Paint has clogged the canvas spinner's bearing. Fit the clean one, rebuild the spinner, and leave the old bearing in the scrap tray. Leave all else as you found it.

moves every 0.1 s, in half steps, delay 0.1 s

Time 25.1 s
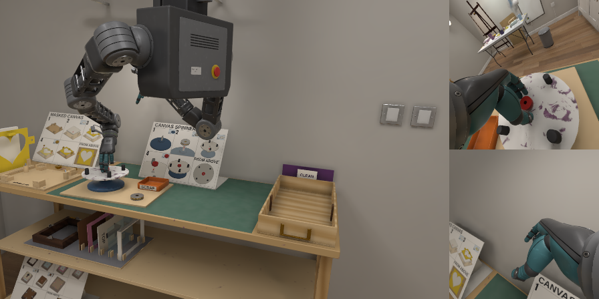C513 R391533659454585526506474596048t515503624i515590625m506544574r490540566e481559614 L368607593500600500480500598035t515478624i524428625m506428625r490459566e368521539

L498500500500494500500t500497500i500504500m500505500r500501500
Li500503501m500500501r500500501
L500500500500492500500t500496499i500501500m500502499r500500501
L500500502500478500500t503476492i499509497m500510496r500499498
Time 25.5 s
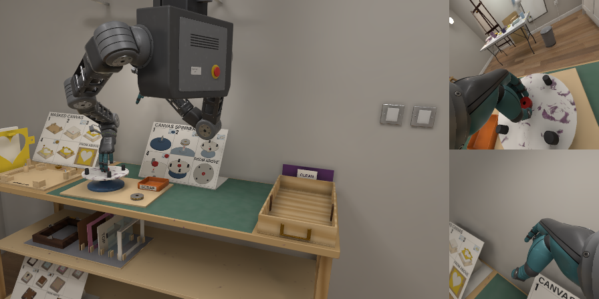C513 R391533659454585526506474596048t515503624i515590625m506544574r490540566e481559614 L368607593500600500477500597027t515473624i524432625m506431625r490460566e368521539

L500500500500460500500t504466485i498516494m500517493r500500497
L502500500500436500500t503475490i498512496m500513495r500500497
L502500498500414500500t502474490i498514496m499515495r500500497
L502500498502400500500t502473489m499516494r500500497
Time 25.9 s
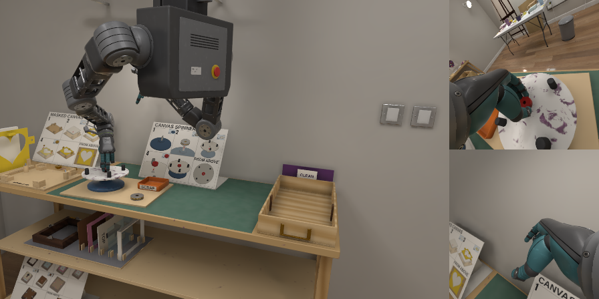C513 R391533659454585526506474596048t515503624i515590625m506544574r490540566e481559614 L367607593500600500450500587022t516469623i524433624m507431624r490459563e368523538

L504500499502394500500t502470488i498516496m499517494r500500497e458520423
L504500499500390500500t502470488i498515496r500500497
L504500501500388500500t502472489i498514496m500515495
L506500501502388500500t501473489i497512496m500513495r500499497
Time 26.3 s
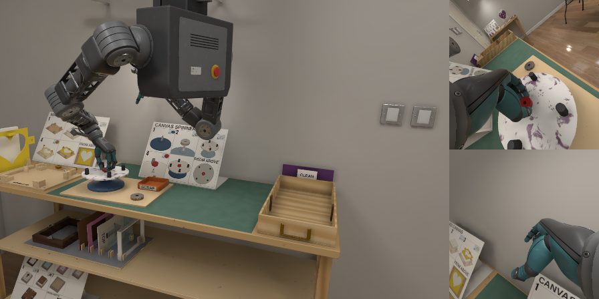C513 R390533659454585526506474596048t515503624i515590625m506544574r490540566e481559614 L368607592499600499401499517022t516470623i525434625m506432624r490459559e358529516

L506500501502390500500t501476491i497510497m500511496e481522386
L506502501502392500500t500478493i498509498m500510497
L504502501502394500500t500481494i499508498m500509497r500499499
L504500501502404500500t500481494i499507498m500508497
